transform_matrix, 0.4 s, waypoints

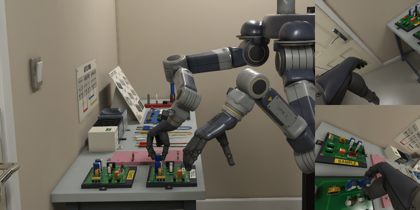R 482 -14 863, 1 -1 -100, 75 -66 1, 17, tips 15 30 124, 24 62 125, 6 63 125, -10 43 56, -22 42 51. L 402 431 955, 0 0 -100, -100 0 0, 96, tips 15 12 123, 21 -106 124, 4 -106 125, -13 -107 122, -28 -104 102. Base. Camera 692 1740 1339, -12 -98 -17, -99 13 -3
right matrix: 0.661 0.750 0.009 0.482 0.750 -0.661 -0.010 -0.014 -0.002 0.013 -1.000 0.863; gripper: 0.017; thumb: 0.015 0.030 0.124; index: 0.024 0.062 0.125; middle: 0.006 0.063 0.125; ring: -0.010 0.043 0.056; little: -0.022 0.042 0.051
left matrix: 0.000 -1.000 -0.002 0.402 -1.000 0.000 -0.001 0.431 0.001 0.002 -1.000 0.955; gripper: 0.096; thumb: 0.015 0.012 0.123; index: 0.021 -0.106 0.124; middle: 0.004 -0.106 0.125; ring: -0.013 -0.107 0.122; little: -0.028 -0.104 0.102
base: 0.000 0.000 0.000

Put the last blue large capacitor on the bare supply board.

right matrix: 0.660 0.751 0.008 0.482 0.751 -0.660 -0.010 -0.014 -0.002 0.013 -1.000 0.858; gripper: 0.003; thumb: 0.016 0.042 0.120; index: 0.022 0.057 0.123; middle: 0.006 0.058 0.123; little: -0.021 0.041 0.051
left matrix: 0.000 -1.000 -0.001 0.401 -1.000 0.000 0.000 0.431 0.000 0.001 -1.000 0.955
